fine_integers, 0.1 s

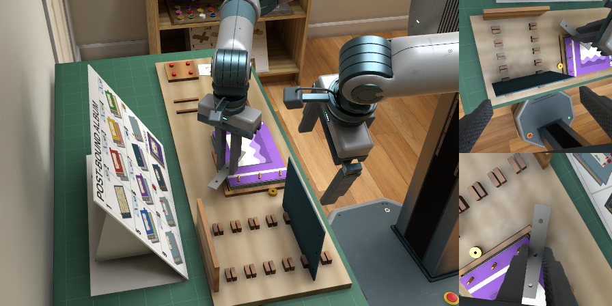R 656 70 86, 1 0 -100, 69 -73 0, 21. L 585 327 304, -3 -36 -93, -8 -93 36, 128. Base. Camera 959 926 924, -25 -71 -66, -95 31 3
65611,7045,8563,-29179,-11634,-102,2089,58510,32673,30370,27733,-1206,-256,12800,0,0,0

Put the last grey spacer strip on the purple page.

62128,7926,8353,-30957,-5592,49,3,58521,32678,30364,27736,-1203,-256,12800,1,4,2
